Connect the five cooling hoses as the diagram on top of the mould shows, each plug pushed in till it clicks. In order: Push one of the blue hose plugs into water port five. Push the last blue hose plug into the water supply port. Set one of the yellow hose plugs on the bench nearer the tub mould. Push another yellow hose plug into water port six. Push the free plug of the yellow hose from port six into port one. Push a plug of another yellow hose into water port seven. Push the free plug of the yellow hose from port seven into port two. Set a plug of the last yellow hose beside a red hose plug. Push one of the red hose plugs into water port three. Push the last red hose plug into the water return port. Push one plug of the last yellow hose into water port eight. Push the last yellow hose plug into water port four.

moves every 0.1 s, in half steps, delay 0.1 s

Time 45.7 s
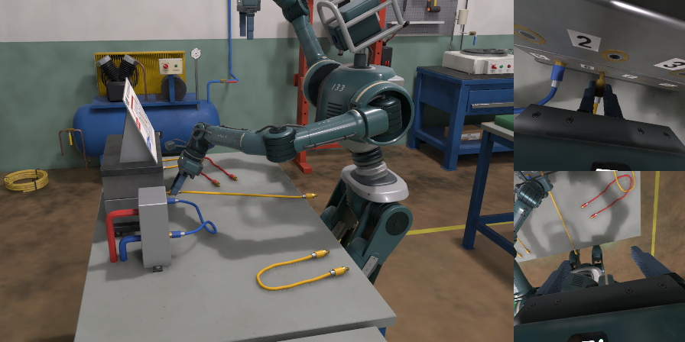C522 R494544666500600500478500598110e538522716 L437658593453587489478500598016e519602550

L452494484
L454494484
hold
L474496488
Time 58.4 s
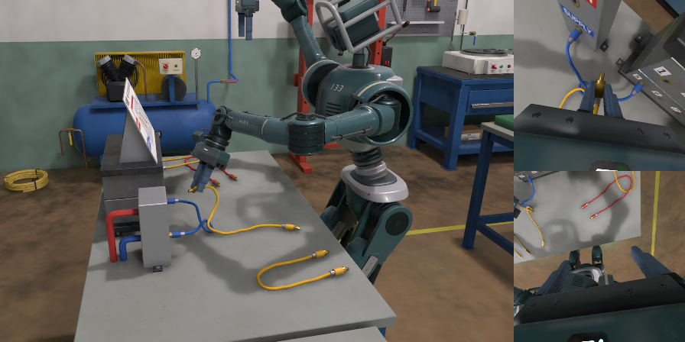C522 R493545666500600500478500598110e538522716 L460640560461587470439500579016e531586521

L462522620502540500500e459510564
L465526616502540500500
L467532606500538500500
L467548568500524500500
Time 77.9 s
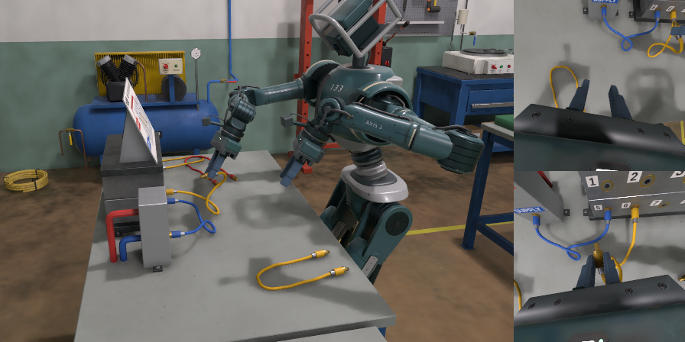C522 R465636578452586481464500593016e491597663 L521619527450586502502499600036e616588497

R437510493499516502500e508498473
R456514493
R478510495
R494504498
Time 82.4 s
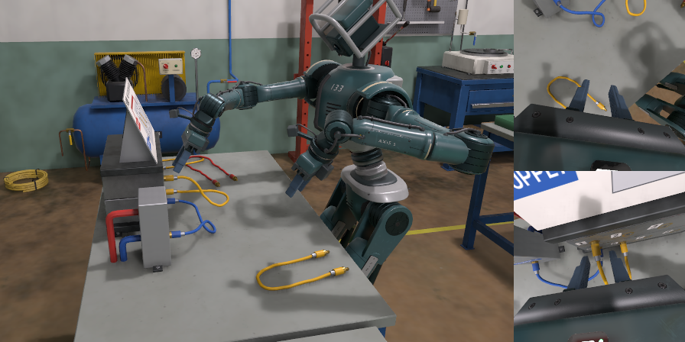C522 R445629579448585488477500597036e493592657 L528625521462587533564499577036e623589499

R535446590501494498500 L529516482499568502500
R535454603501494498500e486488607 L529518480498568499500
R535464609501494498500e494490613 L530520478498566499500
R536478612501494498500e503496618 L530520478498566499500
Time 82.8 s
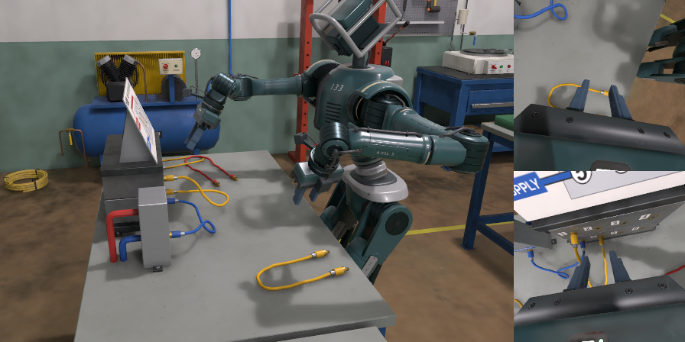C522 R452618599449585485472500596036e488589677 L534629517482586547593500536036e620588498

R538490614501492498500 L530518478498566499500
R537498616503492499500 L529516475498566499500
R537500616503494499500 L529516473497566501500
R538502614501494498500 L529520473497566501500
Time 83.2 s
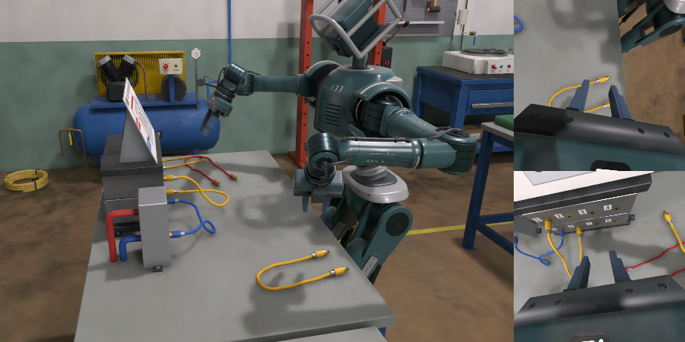C522 R460616623450585483467500594036e491590702 L541633512507586550599499488036e612587495

R538500614501494498500 L530522472500566500500
R538502614501492496500e571498616 L530528472500566500500
R537502616501492496500e587492617 L528532471498566499500
R539502617501494498500e602488609 L528538471498566499500
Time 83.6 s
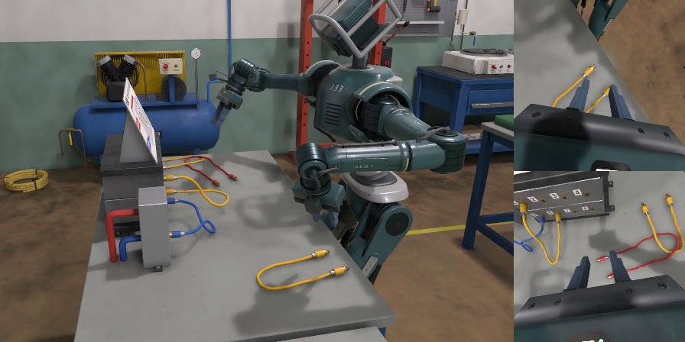C522 R469616648453586480462501592036e503591727 L548638506529586541581500442036e606587494

R538500614503494499500 L526542470498562499500
R537500610503492499500 L521546473500554500500
R536502607501494498500 L517548478499544502500
R533502596500494500500 L510544487499528502500
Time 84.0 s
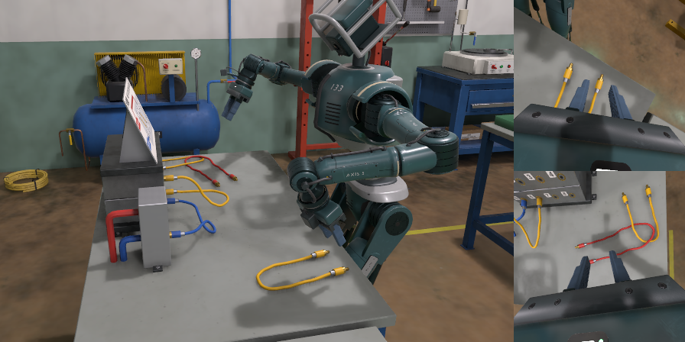C522 R477616673455586478457500590036e528588749 L553648500544586525549500413036e602587493

R528504580 L504538495500512500500
R519510560503498499500 L501524498500504500500
R512514542503498499500
R506510521 L500500500
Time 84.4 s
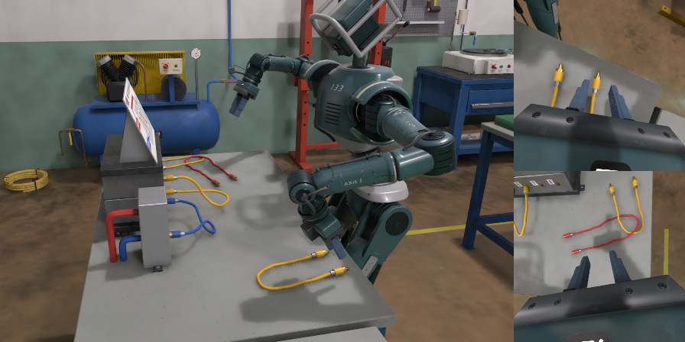C522 R482618688455587477455500589036e552582758 L554654498546586520540500408036e601587493

R502504507
hold
hold
L505520504501500498500
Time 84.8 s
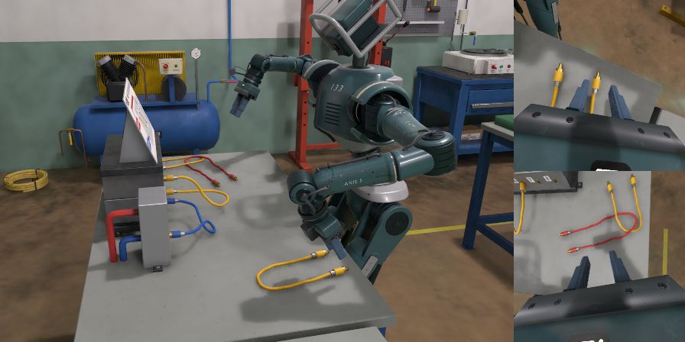C522 R483619690456587477454500589036e556582759 L554654498546586520540500408036e601587493

L508540507501500496500
L510554509501498496500
L508558509501498496500
L507548504
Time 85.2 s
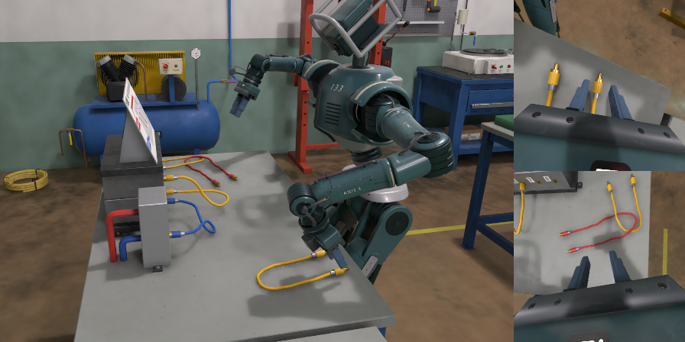C522 R483619690455587477454500589036e556582759 L556663500548585521541500409036e599588493

L502532501
L500516500
L500506500
hold
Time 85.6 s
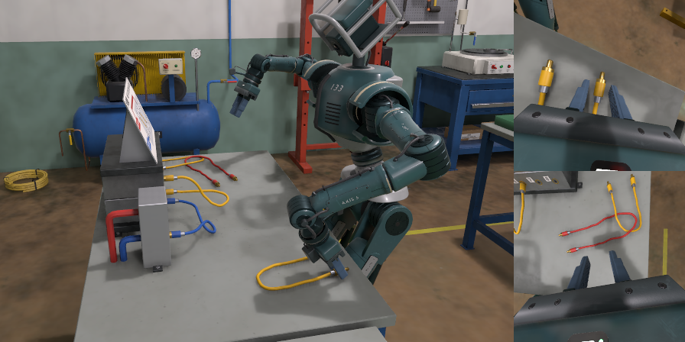C522 R483619690455587477454500589036e556582759 L556669500549585521541500409036e597590493

L500500500500500500472
hold
hold
hold
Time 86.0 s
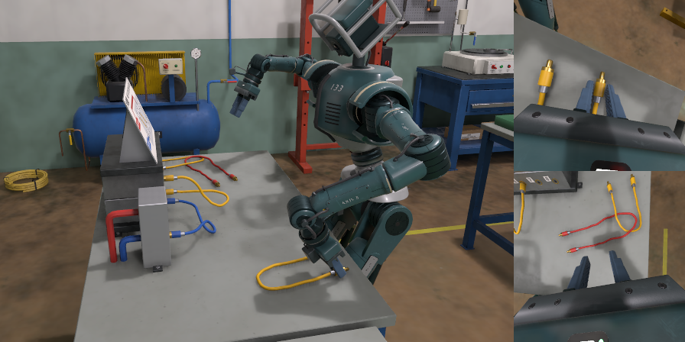C522 R483619690455587477454500589036e556582759 L556669500549585521541500409018e597590493

hold
hold
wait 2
L499478502
L494454506500496500500
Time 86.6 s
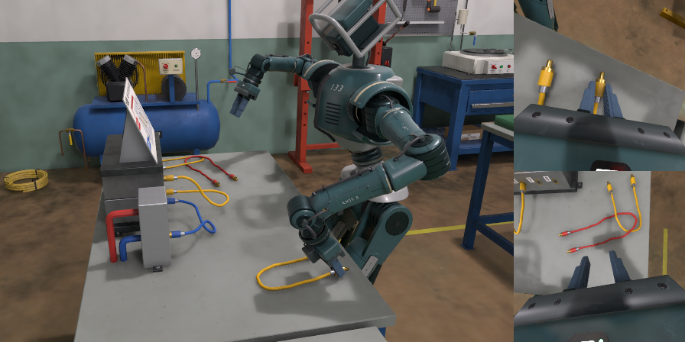C522 R483619690455587477454500589036e556582759 L556669500549585521541500409016e597590493

L480438523500484500500
L466430542500472500500
L450426560500460500500
L435428574502450501500
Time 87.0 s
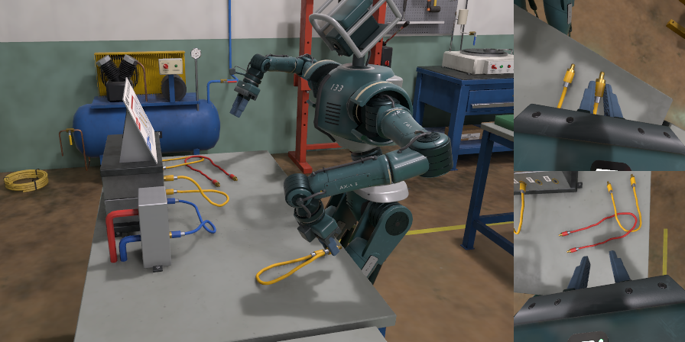C522 R483619690455587477454500589036e556582759 L551655507544585528554499416016e599588493

Re501500498 L428430582503446499500e473486498
L426432584503444499500
L425444588500440500500
L423460593500436500500
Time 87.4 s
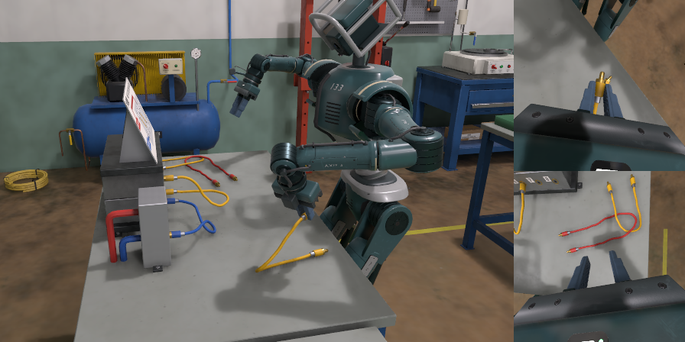C522 R483619690455587477454500589036e556582759 L535640525530585544583499445016e594586493

L420478597502432501500
L417492598502430501500
Re501500498 L417500598502430501500e461492503
L418502596501430503500e455490505
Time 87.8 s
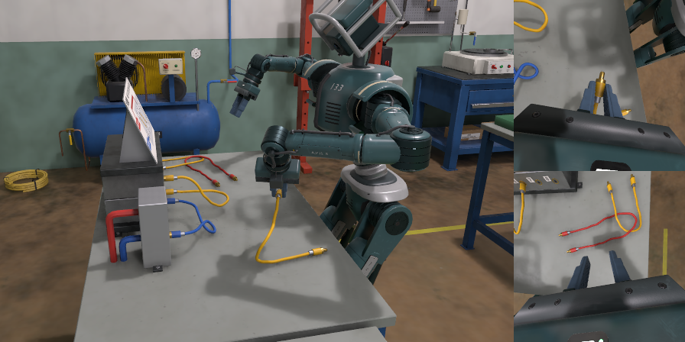C522 R483619690455587477454500589036e556582759 L517636546505585552600499492016e587585493

L418500594499430502500e445488508
L418500594500430500500e429486513
L420500588500432500500e418482521
L425502586501436503500e411480529
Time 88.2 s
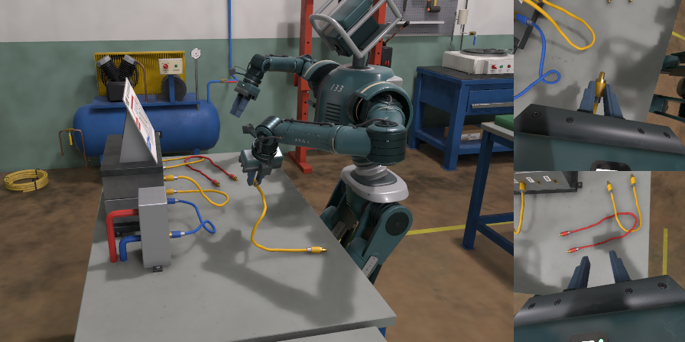C522 R483619690455587477454500589036e556582759 L500636566479585547591499542016e574582495

L428500584501438503500
L428500582499436502500e390490556
L424500581499434502500e386502569
L421502584501432503500
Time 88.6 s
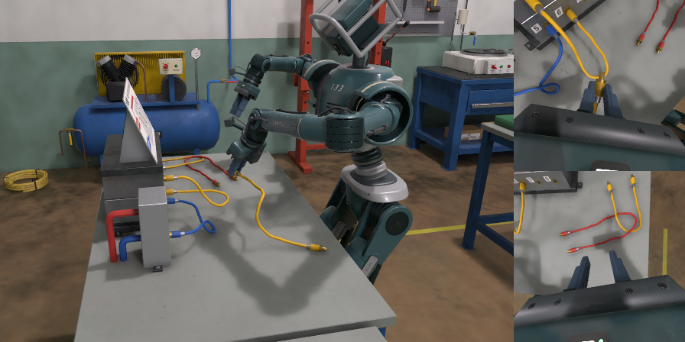C522 R483619690455587477454500589036e556581759 L485636584459586532561500579016e552578504

R500500500 L422500589502430501500
L424500589500430500500
L423504585499432502500
L420514582499434502500e425510646
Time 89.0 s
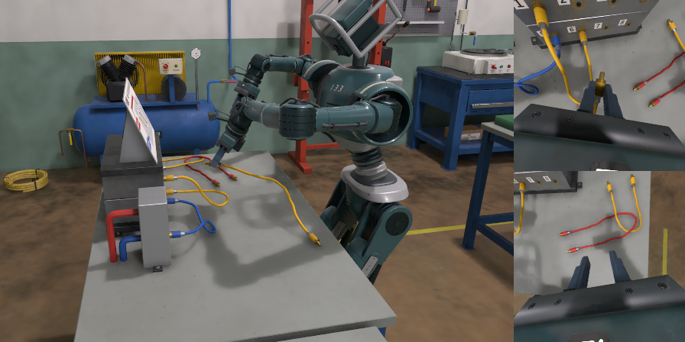C522 R483619690455587477454500589036e556582759 L468636603449586508514500599016e528579527

L420536563502446501500e446524632
L420564534500464500500e470540597
L422576507499480502500e486552567
L430568495499492502500e491548550
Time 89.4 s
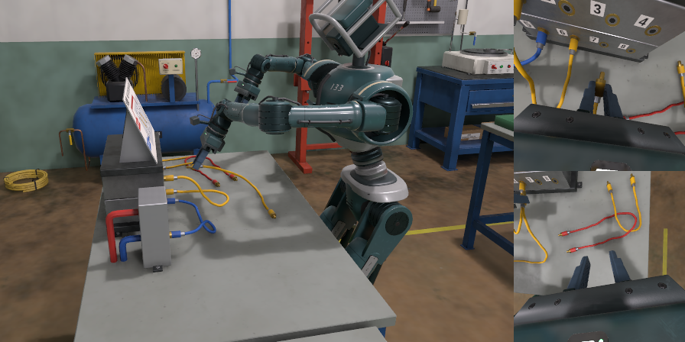C522 R483619690456587477454500589036e556581759 L451646614450586490479500598016e516584554

L442550490499496502500e498534533
Re500502500 L454534488e498524527
L468520488
hold
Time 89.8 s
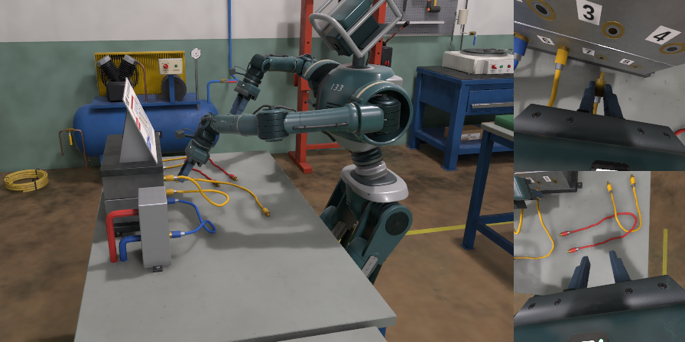C522 R483619690455587477454500589036e556581759 L439656613449585488476500597016e515591563

hold
hold
L499502497
L496506492500502500500
L493508487499502502500
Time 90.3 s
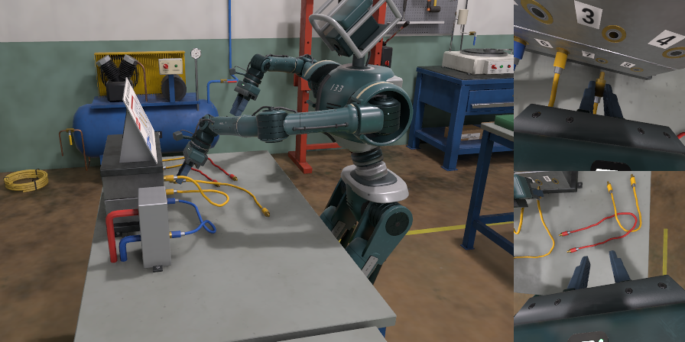C522 R483619690455587477454500589036e556582759 L438656612449585488477500597016e514592563

L489506488
L485502493
L484498497
L484498497
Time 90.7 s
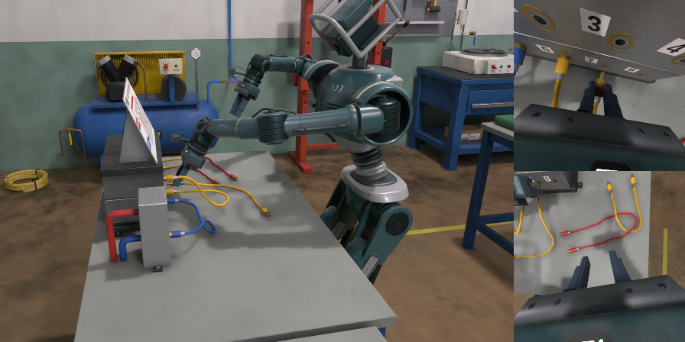C522 R483619690455587477454500589036e556582759 L436657610448585488478500597016e515593563

L484500497
L486500498
L486500498
L482500497
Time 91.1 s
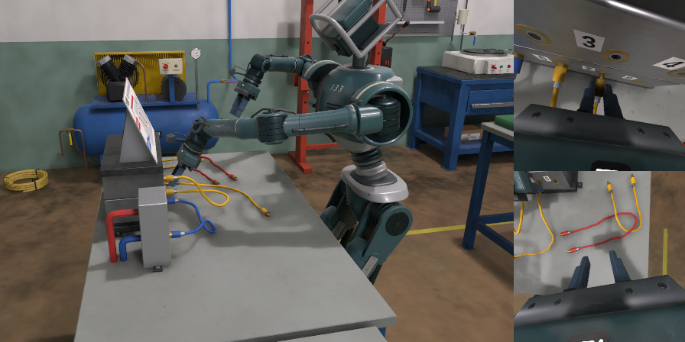C522 R483619690455587477454500589036e556582759 L433657609448585488478500597016e515594565

L478500495
L475502494
L473502492
L468502490
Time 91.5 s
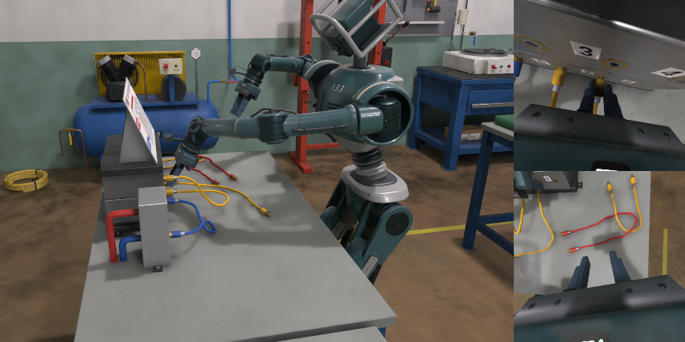C522 R483618690455587477454500589036e556582759 L431657609450586488477500597016e515595568

L466502489
L466502489
L469502490
L471500491
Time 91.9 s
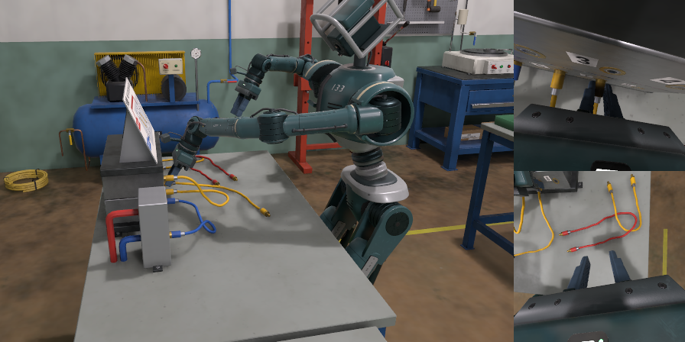C522 R483618690455586477454500589036e556582759 L430657609451586488477500597016e515595570

L481500494
L491500495
L499500497
L506500500
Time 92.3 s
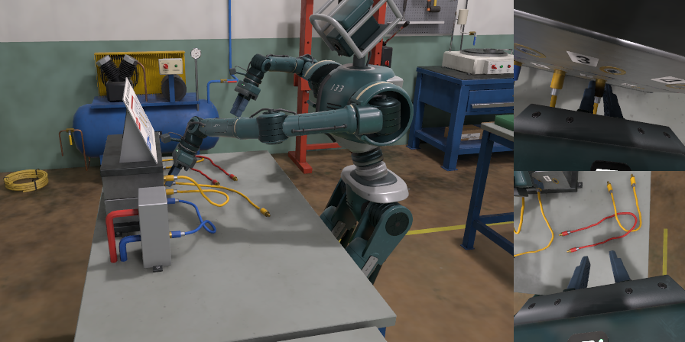C522 R483619690455587477454500589036e556582759 L430657609450586488478500597016e514595569

hold
hold
hold
L502500501500500500520
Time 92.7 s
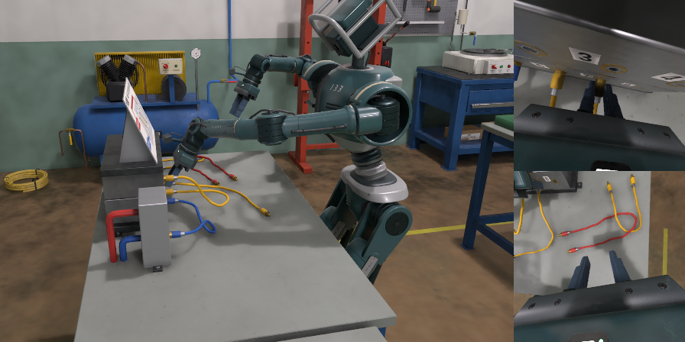C522 R482619690456587477454500589036e556582759 L430657609448585489478500598016e514595567

R501500496500498500500 L498500499
R504506480500492500500 L500500500
R508512461501482498500 L504498501
R513518439501474498500 L516482501e499476483
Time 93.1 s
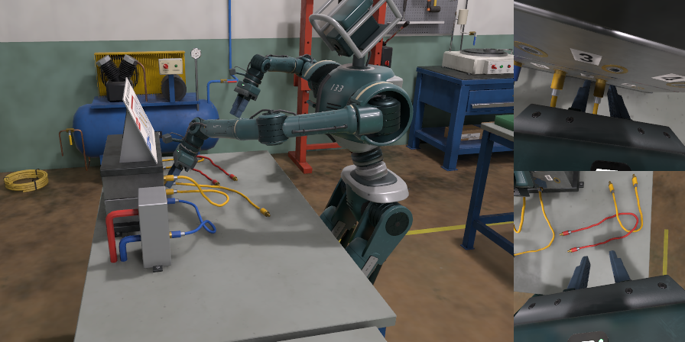C522 R483619688456587476452500588036e555582759 L430657609448585489478499598036e515595567

R516522421500468500500 L529462501e499466468
R521526406500460500500 L540444492e502460453
R524528394500454500500 L548432479501502498500e508456435
R526530389501452498500 L557424459501504498500e518446416
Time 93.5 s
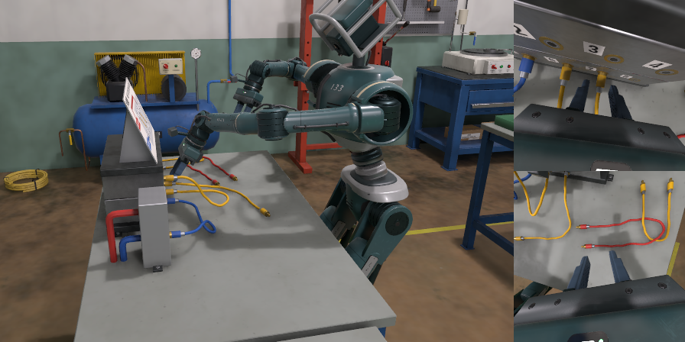C522 R487624672464587467432500574036e542585756 L436650609448585489478499598036e515589561

R526530389501452498500e398538445 L564422442500506500500
R524530388500452500500e401534436 L569424432499506497500
R526530389500452500500 L571430426499506497500
R526530391500452500500 L577454421501506498500
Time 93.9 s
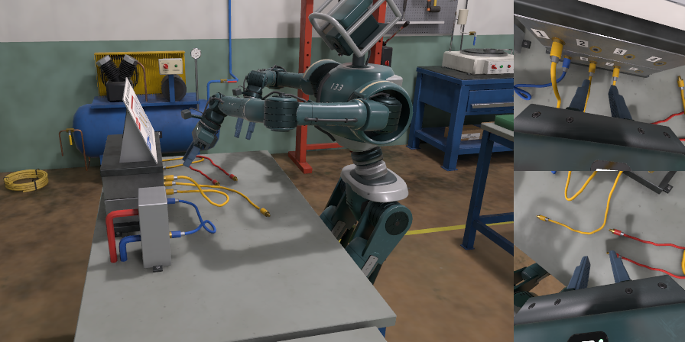C522 R492630648479587456410500545036e521593745 L449633598448585491482499598036e520577541

R526530391500452500500 L582472417501506498500
R528530391502452501500 L586490412499506497500
R528530391502452501500 L586496412499508497500
R527530393500452500500e447522394 L586498412501508498500e596500413
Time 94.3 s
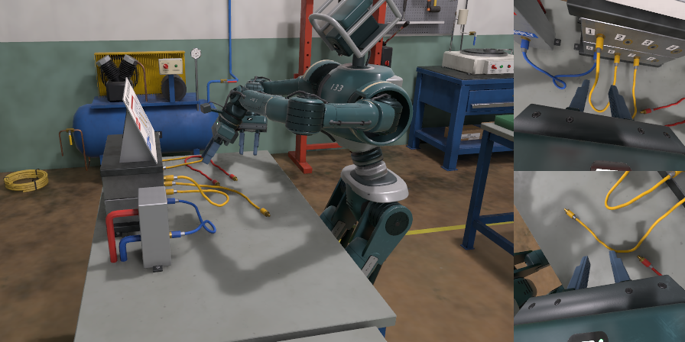C522 R498637624496588452400500509036e503601724 L467626580448585493486500599036e534574519

R527530393500452500500 L586500412501506498500e607502420
R526528397500454500500 L589500410499506497500e617514426
R524528403500456500500 L589500410499508497500e629518435
R521532419500462500500 L588500412499508497500e637520449
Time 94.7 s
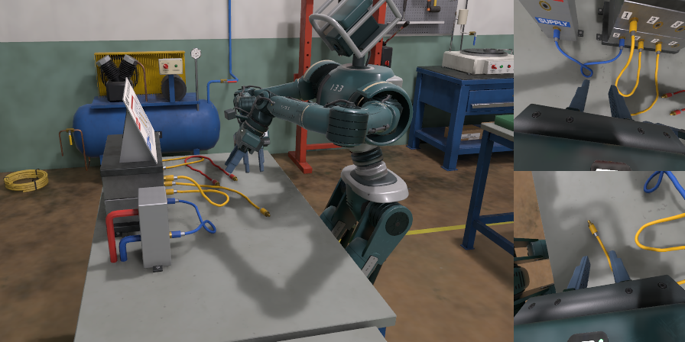C522 R504644601513588455404500473036e493605700 L486625561448585496492499600036e557576501

R517536438500472500500 L586496412499508497500
R509538463500484500500 L586488414501506498500
R503534484 L582480417501506498500
R501520496497498501500 L573478428499506497500
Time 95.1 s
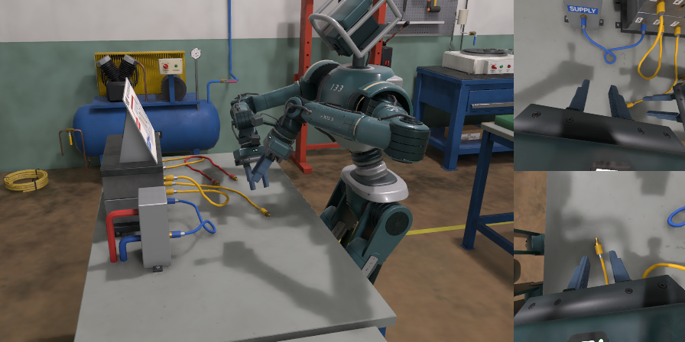C522 R508651587523589459412501453036e492609684 L505624542449586499497499600036e589581493

R500506500 L561480439499506497500
R497502501500500500500 L545486451
L532490464500502500500
L516494482
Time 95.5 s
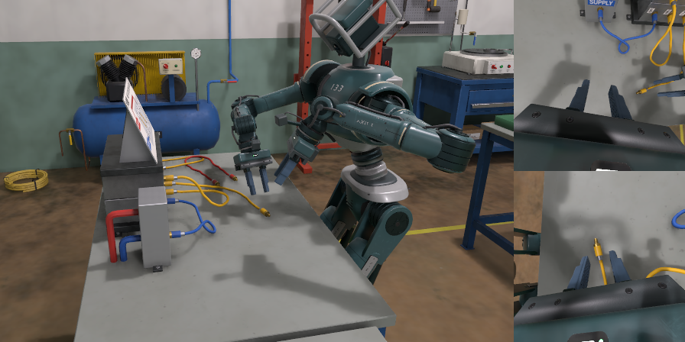C522 R508654586523588459412500452036e492611684 L518620529449586501501499600036e612587495

L506498494
hold
hold
R509518492498500499500
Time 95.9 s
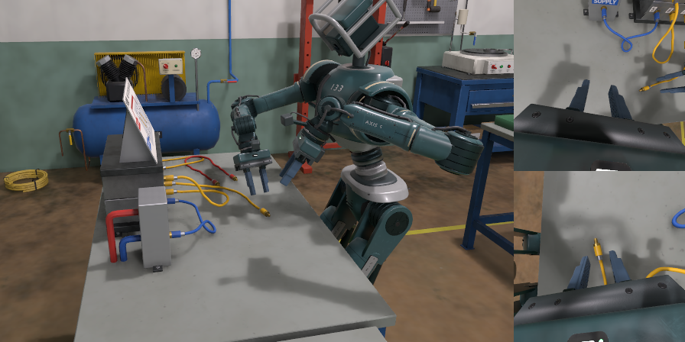C522 R508654586523588459412500452036e492611684 L521619526449586501502499600036e616588496

R515538486494498498500
R519554481495498496500
R516558482495498496500
R512550489
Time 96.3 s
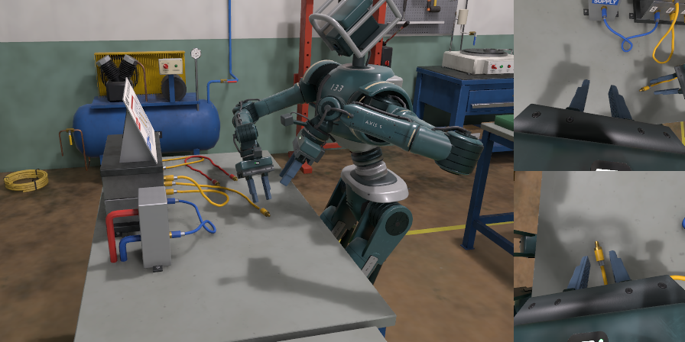C522 R510661584525587457413500451036e494616683 L521619527449586501502500600036e615588496

R504536495
R500518500
R500506500
hold
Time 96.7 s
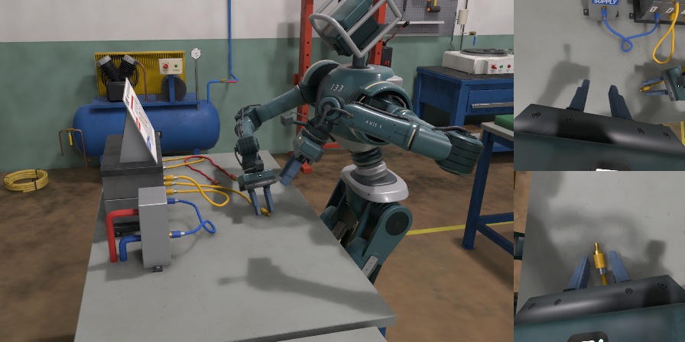C522 R512669582526586456413500450036e496620682 L521619526449586501502500600036e615588496

R500500500500500500472
hold
hold
hold
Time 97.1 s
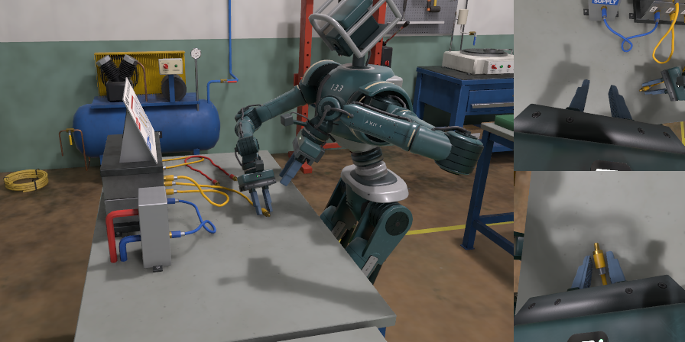C522 R512669582526586456413500450023e496620682 L521619527449586501502500600036e615588496

hold
hold
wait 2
R500478500
R497452501500502500500
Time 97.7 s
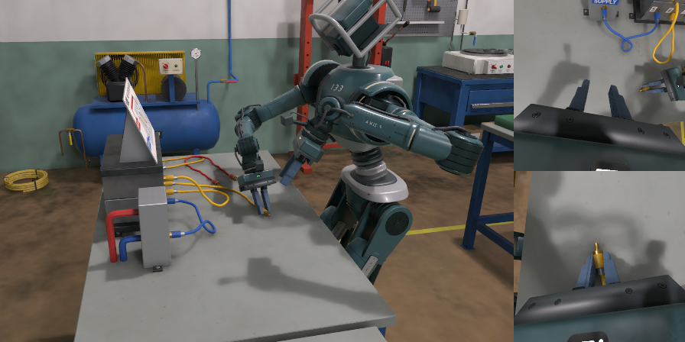C522 R512669582526586456413500450016e496620682 L521619526449586501502500600036e615588496

R489428501500510500500
R480412502498518499500e482456509
R470398503500528500500e480446511
R459388504500536500500e481440509
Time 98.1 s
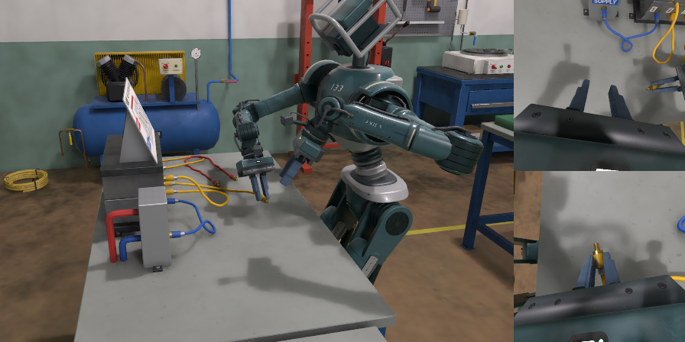C522 R509655583522586453410500457016e493614683 L521619526449586501502500600036e615588496

R452386506501544498500
R447394509501548498500
R440426511500556500500
R431462512500566500500
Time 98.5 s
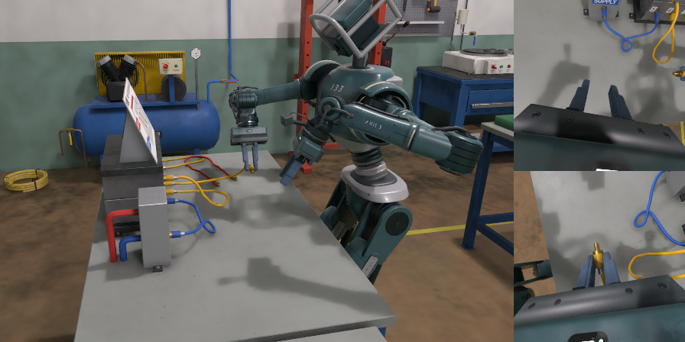C522 R499631584507586449401501487016e489601685 L521619526449586501502500600036e615588496

R429486513500570500500
R428498515500570500500
R430502518500568500500
R430502518500568500500
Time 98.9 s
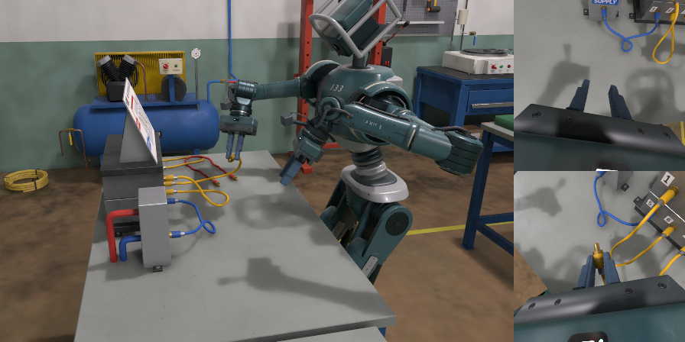C522 R484626587481586452407500537016e489596686 L521619526449586501502500600036e615588496

R430504518500570500500
R429510520501570498500e498486472
R427524519503568499500
R425536519502564501500
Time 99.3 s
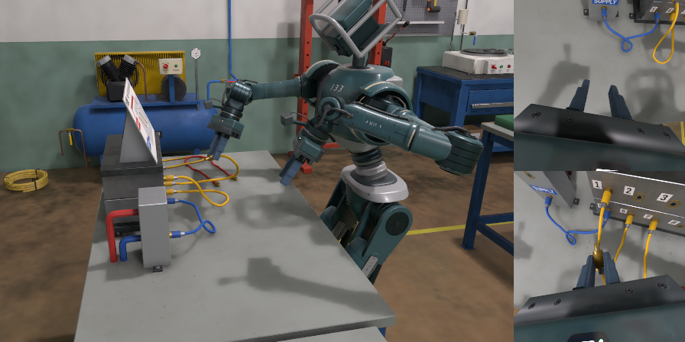C522 R468627591461586468438501578016e489594682 L521619526449586501502500600036e615588496

R427544511500554500500
R429540505500540500500
R444532499500522500500
R459524496
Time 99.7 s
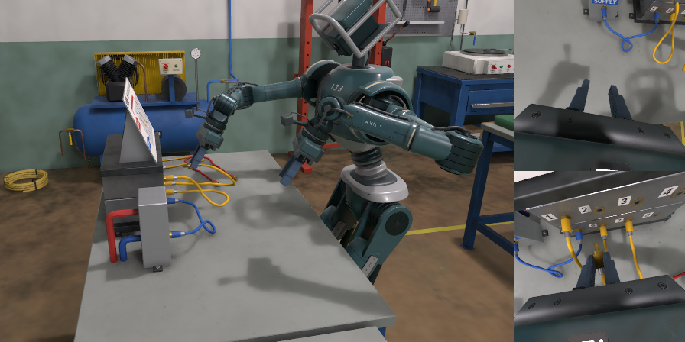C522 R452636593451586487474500597016e489597675 L521619527449586501502500600036e615588496

R478512495
R492502498500500500500
hold
hold
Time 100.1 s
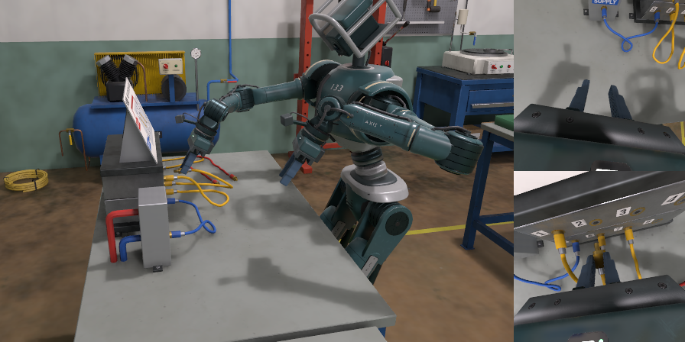C522 R446639593451586489477500597016e490598672 L521619527449586501502500600036e615588496

hold
hold
R482498505499500504500
R464496508
R467496504499500502500
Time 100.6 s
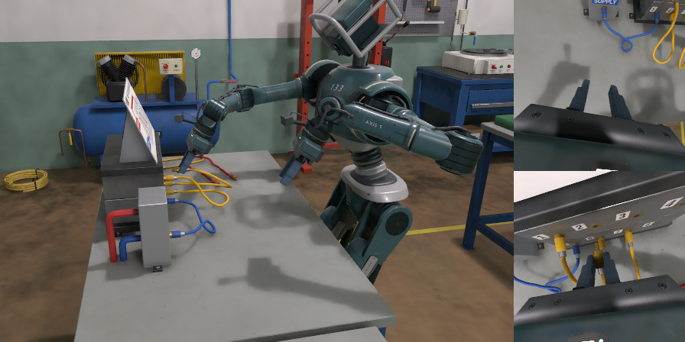C522 R444638593449585488478500597016e490598672 L521619526449586501502500600036e615588496

R478498497
R485500495 L500500500
R485500495
R485500495
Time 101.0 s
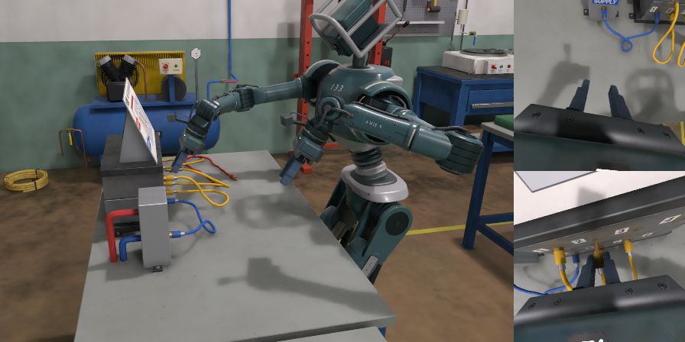C522 R439638593449585488477500597016e490597671 L521619527449586501502500600036e615588496

R486500498
R486498498
R484500497
R478500495
